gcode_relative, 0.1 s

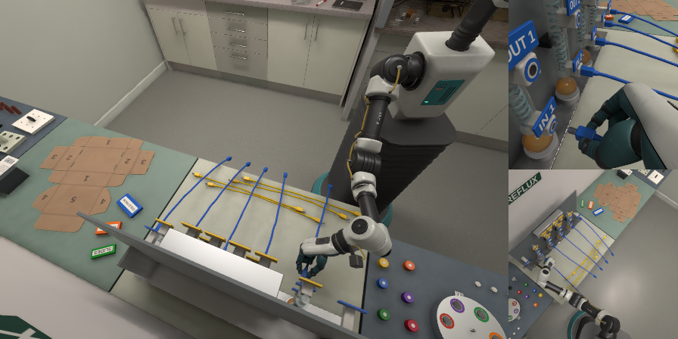R 630 -498 924, 52 -23 -82, -40 -92 1, 2, tips 17 35 124, 16 59 125, 7 45 63, -10 43 56, -22 41 51. Base. Camera 774 -621 1679, -57 -5 -82, -2 100 -4

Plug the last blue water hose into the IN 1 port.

G91 G1 X2.5 Y-1.0 Z0.2 A0.0 B0.0 C0.0 S0.0
M100 (thumb) -1.1 -2.3 1.9
M100 (index) -0.5 1.6 1.0
